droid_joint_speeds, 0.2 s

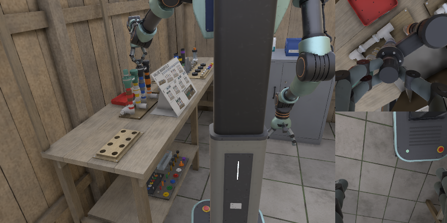R joints -40 0 92 0 -52 -90, 119 -236 750, 0 0 -100, 0 100 0, 126, tips 0 -75 146, 12 74 147, -12 74 147. L joints 39 34 60 26 -103 109, 558 521 1088, 0 1 -100, 59 -81 -1, 17, tips 0 16 144, 12 -19 146, -12 -16 145. Torso joints 918. Base. Camera -932 138 1451, 89 14 -43, 11 -99 -8

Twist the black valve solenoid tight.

[0.00, 0.00, 0.00, 0.00, 0.00, 0.00, 0.00, 0.000, 0.000, 0.000, 0.000, 0.000, 0.000, 0.000, 0.000, 0.000, -0.08, 0.04, 0.09, 0.09, 0.02, -2.11, 0.98, 0.000, -0.012, -0.009, 0.000, 0.016, -0.011, 0.000, 0.018, -0.007, 0.000, 0.000, 0.000, 0.00]
